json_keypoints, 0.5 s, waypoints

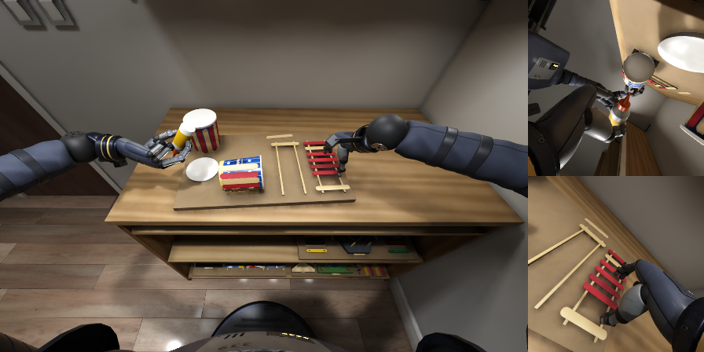R 563 -210 82, 3 0 -100, 99 17 3, 84, tips 15 -3 124, 24 96 126, 7 96 125, -9 40 66, -22 39 60. L 522 226 193, 65 -75 15, 66 64 38, 29, tips 15 -23 125, 24 -67 125, 6 -69 126, -10 -43 55, -22 -42 50. Base. Head 1 50. Camera 127 2 522, 64 1 -77, 2 -100 0
{"right": {"points": [559.3, -209.7, 202.3, 511.9, -218.8, 80.8, 614.0, -201.3, 83.9], "thumb": [15.0, -2.7, 124.3], "index": [24.1, 95.7, 125.8], "middle": [6.7, 96.2, 125.5], "ring": [-9.4, 39.9, 65.9], "little": [-21.6, 39.0, 59.5]}, "left": {"points": [444.8, 315.8, 175.1, 538.6, 241.8, 202.1, 505.9, 210.0, 183.1], "thumb": [15.4, -23.4, 124.8], "index": [24.0, -66.7, 125.5], "middle": [6.1, -68.9, 125.7], "ring": [-9.9, -42.7, 55.3], "little": [-22.2, -42.0, 50.4]}, "base": [0.0, 0.0, 0.000], "head": [0.022, 0.873]}

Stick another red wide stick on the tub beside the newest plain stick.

{"right": {"points": [559.4, -209.1, 202.6, 517.6, -217.2, 81.3, 608.3, -201.8, 83.9], "thumb": [14.9, -9.9, 123.3], "index": [16.5, 104.5, 123.8], "middle": [5.4, 50.0, 96.2], "ring": [-9.5, 40.0, 65.3], "little": [-20.7, 39.3, 59.1]}, "left": {"points": [444.7, 316.0, 175.0, 533.6, 237.2, 199.1, 510.8, 215.0, 185.9], "thumb": [15.8, -33.5, 122.8], "index": [23.3, -61.8, 124.4], "middle": [5.8, -63.8, 124.5], "ring": [-10.0, -42.8, 55.2], "little": [-21.8, -42.1, 50.3]}, "head": [0.020, 0.872]}
